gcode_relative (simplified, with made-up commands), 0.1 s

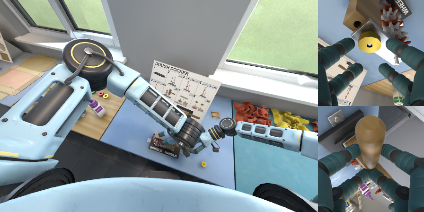R 291 -135 100, -29 77 -57, -74 20 64, 20, tips 19 -18 130, 19 18 131, -19 4 131, -19 -8 131. L 316 -34 185, 30 19 -94, -51 86 1, 37, tips 19 26 131, 19 -28 131, -19 -19 129, -19 19 129. Base. Camera 125 2 703, 56 4 -83, 6 -100 0

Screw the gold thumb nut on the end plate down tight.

T1 G91 G1 X0.0 Y0.0 Z0.0 A0.0 B0.0 C0.0 S5.1
T2 G91 G1 X-2.8 Y1.4 Z1.2 A0.0 B-0.2 C12.2 S35.4
T2 M100 (index) 0.0 0.9 -0.2
